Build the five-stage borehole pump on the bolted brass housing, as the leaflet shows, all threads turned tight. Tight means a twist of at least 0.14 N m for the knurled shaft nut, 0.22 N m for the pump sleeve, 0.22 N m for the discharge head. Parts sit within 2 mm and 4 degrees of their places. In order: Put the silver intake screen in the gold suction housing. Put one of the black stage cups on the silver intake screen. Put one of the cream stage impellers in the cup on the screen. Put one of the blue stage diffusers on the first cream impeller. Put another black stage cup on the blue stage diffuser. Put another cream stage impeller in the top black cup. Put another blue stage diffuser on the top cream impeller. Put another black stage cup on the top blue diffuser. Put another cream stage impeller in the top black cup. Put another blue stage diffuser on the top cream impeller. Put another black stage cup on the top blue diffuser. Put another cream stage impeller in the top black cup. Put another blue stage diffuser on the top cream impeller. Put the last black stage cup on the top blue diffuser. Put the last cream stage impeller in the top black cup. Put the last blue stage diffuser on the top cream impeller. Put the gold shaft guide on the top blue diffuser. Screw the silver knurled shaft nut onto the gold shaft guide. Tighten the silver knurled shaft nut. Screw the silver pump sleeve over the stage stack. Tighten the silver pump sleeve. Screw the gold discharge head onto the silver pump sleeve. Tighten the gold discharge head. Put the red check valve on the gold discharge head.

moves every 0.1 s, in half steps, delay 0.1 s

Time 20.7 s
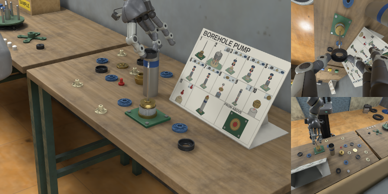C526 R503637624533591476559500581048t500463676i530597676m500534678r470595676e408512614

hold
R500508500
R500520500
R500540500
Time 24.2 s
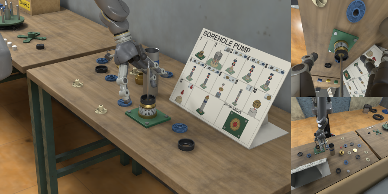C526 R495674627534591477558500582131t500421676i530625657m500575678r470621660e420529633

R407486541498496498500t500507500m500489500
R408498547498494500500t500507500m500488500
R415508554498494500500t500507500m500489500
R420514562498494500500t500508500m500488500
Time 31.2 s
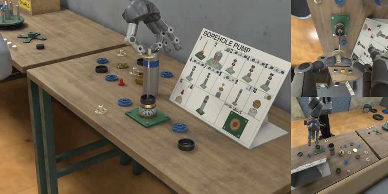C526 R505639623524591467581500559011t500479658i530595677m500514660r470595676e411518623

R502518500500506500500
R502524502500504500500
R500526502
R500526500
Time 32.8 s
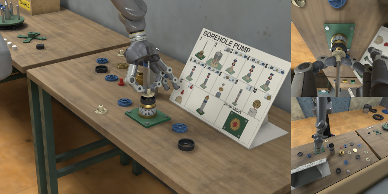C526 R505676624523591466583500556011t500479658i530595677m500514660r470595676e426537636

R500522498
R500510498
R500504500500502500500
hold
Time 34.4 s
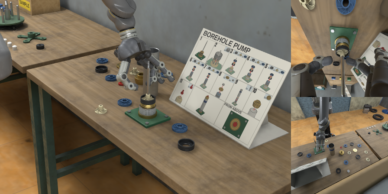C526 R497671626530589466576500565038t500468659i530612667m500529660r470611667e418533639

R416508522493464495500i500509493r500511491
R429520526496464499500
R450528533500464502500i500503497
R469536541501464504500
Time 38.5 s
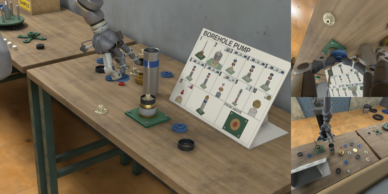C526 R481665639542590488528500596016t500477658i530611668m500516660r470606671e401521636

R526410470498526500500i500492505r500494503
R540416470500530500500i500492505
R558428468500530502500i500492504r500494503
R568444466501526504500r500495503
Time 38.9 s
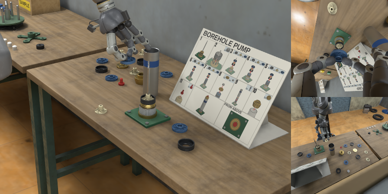C526 R487646631539590480546499589016t500477658i530602673m500516660r470600674e398511621

R570464468503520504500m500495497r500496502
R563482473503514504500t500502498i500501499m500497498r500502499
R546494480500508502500t500502499i500506497r500507496
R527500490500504500500i500509495r500510495
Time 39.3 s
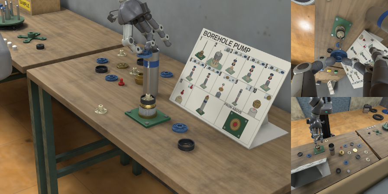C526 R502639625533591477558500582016t500477658i530598674m500516660r470598675e406512617

R512500496i500509495r500509495
hold
Ri500504498m500497499r500504497
hold
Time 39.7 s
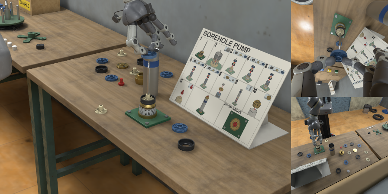C526 R504639624533591476558500581016t500477658i530607669m500516660r470607670e408513617

hold
R502508502500502502500
R502520502501502504500i500501499r500501499
R502538502501500504500
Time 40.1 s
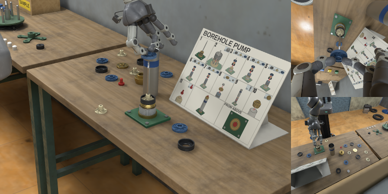C526 R504640624532592476559501581016t500477658i530609669m500516660r470609668e409514618

R502554500
R500568500
R500576500
R500578500
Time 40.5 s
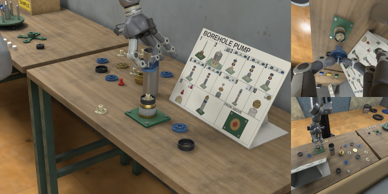C526 R504653624530592476559502581016t500477658i530610668m500516660r470610668e415519622

R500576500t500503499i500498502m500495498r500498502
R500570500i500495503r500496503
R498560500t500504498i500493504m500494497r500495504
R498546498i500493504r500492505
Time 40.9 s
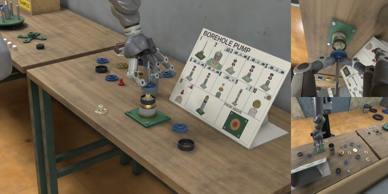C526 R504670624530592476559502581016t500477658i530607670m500516660r470608669e422528629

R500532498i500492504r500492504
R500524500i500493504m500495497r500495503
R500518500t500502498i500498501m500497498r500499500
R500510500t500502499i500505497r500504498
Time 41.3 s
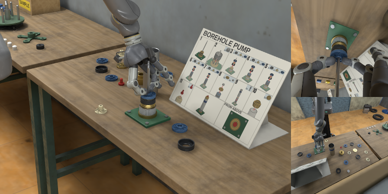C526 R504677624531592476559501581016t500477658i530599674m500516660r470600674e425533633

Ri500508495r500507496
R500500500500500502500i500508495r500507496
Ri500506497r500506497
hold
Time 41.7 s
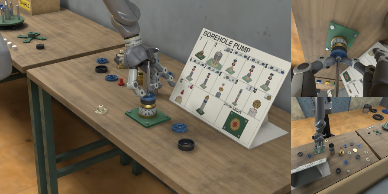C526 R504678624530592476559502581016t500477658i530606670m500516660r470607670e426534633

hold
R500498498t500501499m500498499
Rt500500499i500498501m500500501r500498501
R500498500t500498500m500502500
R500496500t500497500i500499500m500503500
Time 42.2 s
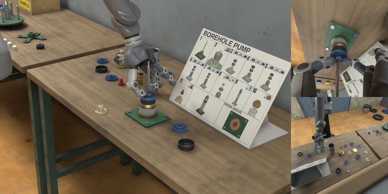C526 R504678624530592476559502581016t500477658i530609669m500516660r470609669e426534633

R500486500t500495500i500504497m500507499r500504497
R500476498t500498500i500511493r500510493
R500472500i500512492r500513490
R500472500i500511492m500502500r500511491
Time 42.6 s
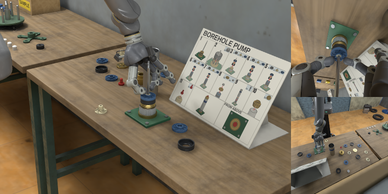C526 R504675624530592476559502581025t500473658i530612667m500522660r470611667e425532631

R500482500i500507494r500508494
Rr500505496
Ri500503497
Rr500501499
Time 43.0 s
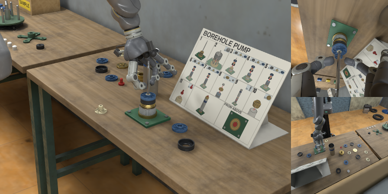C526 R504671624530592476559502581027t500474658i530623659m500524660r470624658e423529630

Rt500500501
Rt500493508m500508507
Rt500474519m500528518
Rt500450520m500551519
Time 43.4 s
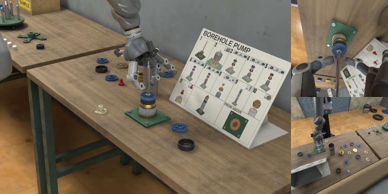C526 R504671624530592476559502581034t500470662i530624657m500528664r470624657e423529630

Rt500444511m500556510
Rt500460502m500539501
Rt500479497m500520497
Rt500490497
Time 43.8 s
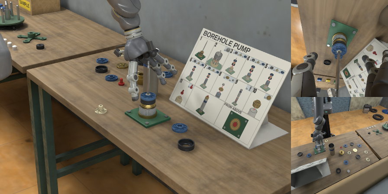C526 R504671624530592476559502581149t500415678i530624657m500587679r470624657e423529630

Rt500494498m500502499
R500498500t500501499m500496500
R503490495500500498500t500510499m500488500
R508482487t500511499m500488500
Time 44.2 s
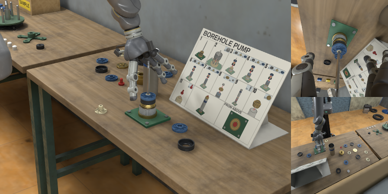C526 R504670624530592476559502581152t500411677i530624657m500587678r470624657e423529630

R519476465502502498500t500510499m500489499
R534474441501504496500t500508500m500489500
R546484425t500507500m500488500
R549496419498504498500t500506500m500488500
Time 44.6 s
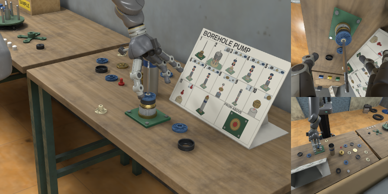C526 R510665615532592476560500580125t500423676i530624657m500572678r470624657e424526625

R549512415498504498500t500507500m500488500
R547526415498504498500t500507500m500488500
R545540419500504498500t500508499m500488500
R544552425500504498500t500509499m500490500
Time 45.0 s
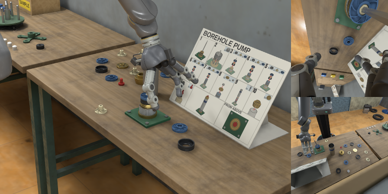C526 R521669596532591474563501578103t500430676i530624657m500557678r470624657e434530617

R545556427500504498500t500509500m500495500
R543554431500504500500t500509500m500496500
R538550440502502500500t500510500m500498500
R530546452502502500500t500510500
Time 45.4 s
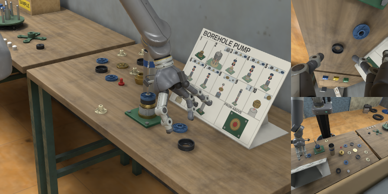C526 R531681580531591473565501576086t500440676i530624657m500550678r470624657e446540609

R517534473t500499500m500496500
R507522489t500502500i500496504m500491499r500496504
R502510498i500501500m500499500r500501500
Rt500506500i500498502m500496500r500498501
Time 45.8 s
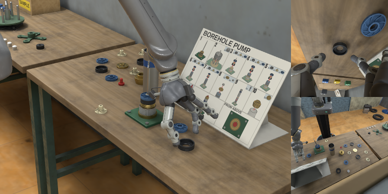C526 R534688575530591473566500575076t500445676i530624658m500544678r470623658e453547604

R500500500t500504500i500501499m500505501r500501498
Rm500504500r500502498
Ri500503497r500503497
Rr500503497
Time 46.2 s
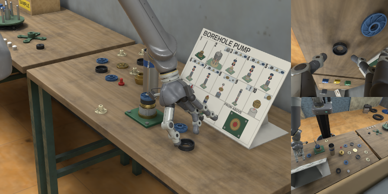C526 R534688575531591473566500575075t500449676i530622659m500547678r470620661e453548604

Ri500503497r500505496
Ri500504496r500505496
R500502500i500504496
R500512502r500503497
R499522504
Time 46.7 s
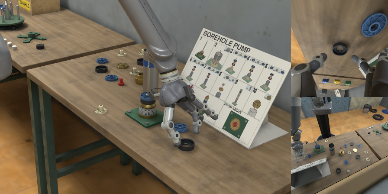C526 R534689575531591473566500575076t500449676i530622659m500548678r470623658e453548604

R498526502i500503497
R500524502
R500518500i500503497
R500510500i500505496
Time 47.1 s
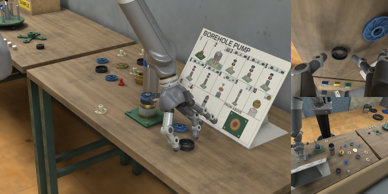C526 R534694575531591473566500575076t500449676i530622660m500548678r470624657e455552605

hold
Ri500503497
hold
hold
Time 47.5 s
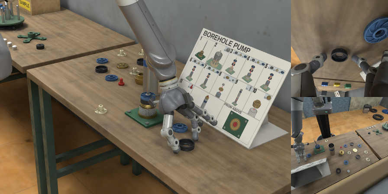C526 R534695575531591473566500575076t500449676i530625657m500548678r470624657e455553606

Rt500508500m500492500
Rt500512500m500488500
Rt500512500m500488500
Rt500512500m500488500
Rt500512500m500489500
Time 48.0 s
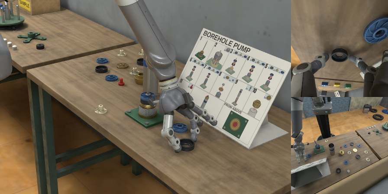C526 R534695575531591473566500575059t500457676i530625657m500539678r470624657e455553606

Rt500503499i500499501m500497499
Rt500505499i500495504m500492498r500496504
Rt500508498i500493506m500486496r500493506
Rt500509497i500493506m500485496r500493506
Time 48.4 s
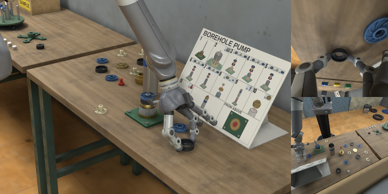C526 R534695575531591473566500575050t500461676i530624658m500534678r470624657e455553606

Rt500511497i500492506m500485496r500492506
Ri500492506r500492506
Ri500492506r500492506
Ri500492505r500492505
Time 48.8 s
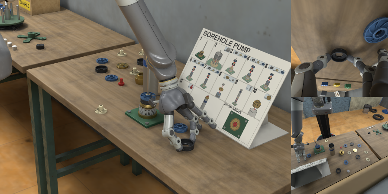C526 R534695575531591473566500575048t500462675i530614665m500533678r470615665e455553606

R500494500i500492505r500492505
R498484500i500492505r500493504
R493466505i500492505m500485496r500492504
R486444514
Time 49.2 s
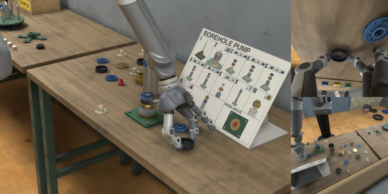C526 R534694575531591473566500575048t500462675i530605671m500533678r470605671e454551605

R475430526r500494503
R467424537498500498500t500510498r500494503
R464422545
R465422551
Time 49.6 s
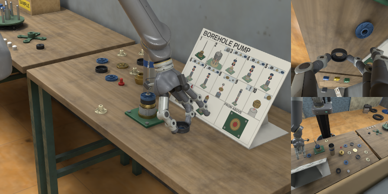C526 R529679581532591473565500576048t500462675i530600675m500533678r470598675e446539609

R467424551
R469426551
R469424555
R471422556e438458519
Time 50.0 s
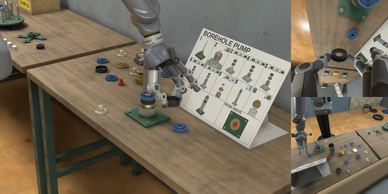C526 R521662592532591473565500576048t500462676i530600675m500533678r470595676e432527613

R469426555e440462516
R468430559e442466506
R465438565
R461448570
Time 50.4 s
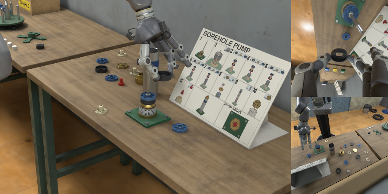C526 R514645605532591473565500576048t500462676i530599675m500533678r470595677e418518615

R461464570500502502500
R467478565
R475490550500500502500
R484498532
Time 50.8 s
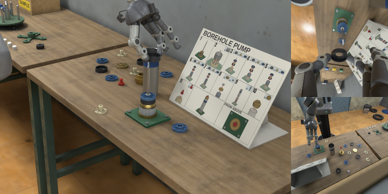C526 R506637620531591473566500575048t500462676i530599675m500533678r470595677e409514617

R492502517
R497502506
hold
hold
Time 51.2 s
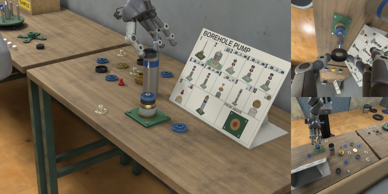C526 R503637624531591473566500575048t500462676i530599675m500533678r470595677e407514619

hold
hold
R502508500
R502522500
R500542500
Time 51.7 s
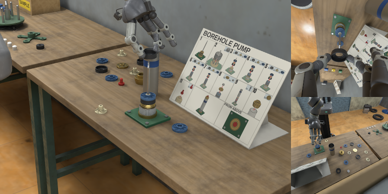C526 R503638624531591473566500575048t500462676i530599675m500533678r470595677e408514619

R500560500
R500574500
R500580500
R500582500
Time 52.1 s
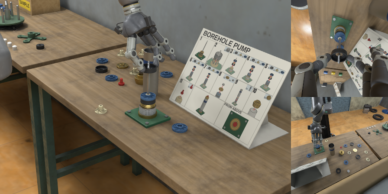C526 R504652624531591473566501575048t500462676i530599675m500533678r470595677e413519624

R498580500
R498568500
R500554500
R500538500
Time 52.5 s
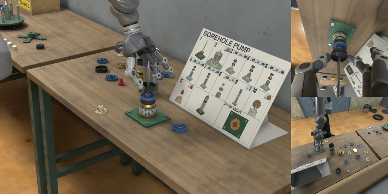C526 R504669625531591473566500575048t500462676i530599675m500533678r470595677e420528632

R500524500
R500510500
hold
hold
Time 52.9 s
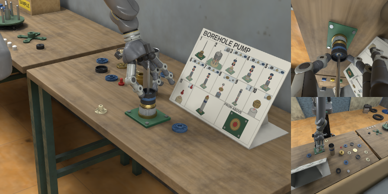C526 R504673625531591473566500575048t500462676i530599675m500533678r470595677e423532634

hold
R500500500
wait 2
Rt500507500i500501499m500488498r500501499
Rt500493504i500508495m500504503r500509495
Rt500469506i500514491m500525505r500517491
Rt500455502i500516490m500547503r500521487
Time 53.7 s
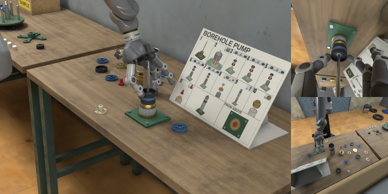C526 R504673625531591473566500575049t500461677i530601674m500534678r470596675e423532634

Rt500456497i500516489m500551497r500521485
Rt500471495i500513490r500515489
Rt500483495i500508493r500509493
hold
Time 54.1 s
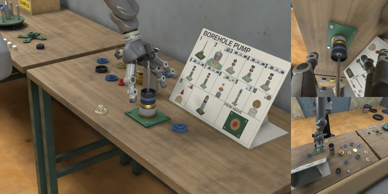C526 R504673625531591473566500575146t500416679i530620661m500585680r470621660e423532634

hold
R496490501t500506499m500492500
R488482502t500511500m500488500
R466478505t500512500m500489500
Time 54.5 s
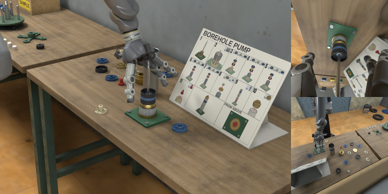C526 R503673625531591473566500575152t500410676i530622659m500588678r470625657e422531634

R443482508t500510499m500489499
R423498515t500507499m500489499
R414518518t500506500m500489500
R414534518t500506500m500488500
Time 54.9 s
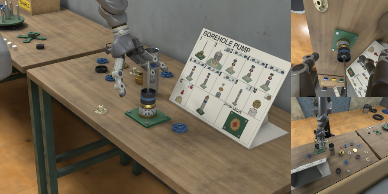C526 R492669626531591473566500576124t500424676i530622659m500572678r470625657e413526635

R418542517t500507500m500487501
R419550515t500508499m500488500
R425554514t500508500m500488500
R439552512t500508500m500488499
